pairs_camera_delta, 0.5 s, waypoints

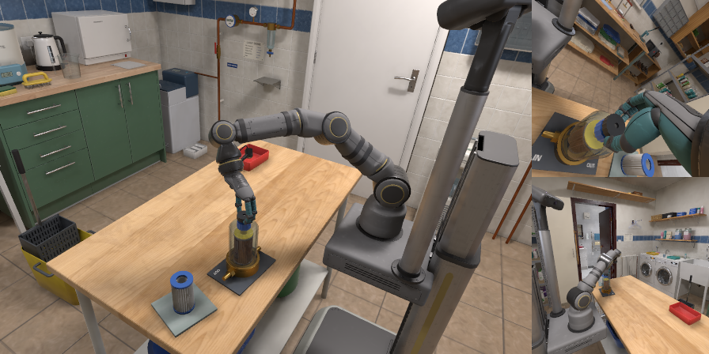R -57 99 904, -6 86 51, 53 46 -72, 36, tips 12 15 104, 18 63 105, 3 63 105. Base. Camera 1558, 6 -86 -50

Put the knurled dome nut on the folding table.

position x=+1 y=+0 z=-1 rotation rx=-3.4 ry=+49.9 rz=+29.5 grip=+10 thumb thumb_x=+1 thumb_y=-4 thumb_z=+0 index index_x=+0 index_y=+5 index_z=+0 middle middle_x=+0 middle_y=+5 middle_z=+0 | base forward=+0 left=+0 turn_left=+0.0
